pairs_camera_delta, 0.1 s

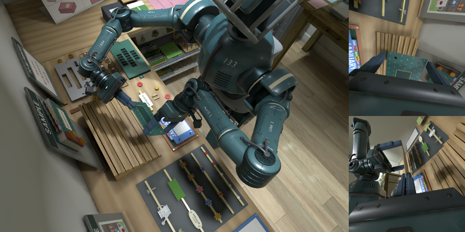R -158 -39 821, 74 66 9, -63 65 42, 1. L -61 51 801, -63 66 42, -57 -1 -82, 110. Base. Camera 936, 9 -49 -87

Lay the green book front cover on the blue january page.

R: position x=+0 y=+0 z=+0 grip=-1 | L: position x=-1 y=+1 z=+1 rotation rx=+0.1 ry=-0.1 rz=-0.1 grip=-11 | base forward=+0 left=+0 turn_left=+0.0
